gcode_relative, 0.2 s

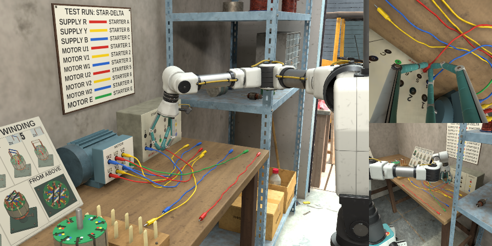R 714 -292 58, 23 -2 -97, -10 99 -4, 6, tips 0 -14 199, 6 4 197, -6 4 199. Base. Camera 74 900 533, 40 -88 -27, -91 -41 -1

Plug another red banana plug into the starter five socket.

G91 G1 X4.3 Y-0.6 Z0.3 A0.1 B0.0 C0.5 S0.0
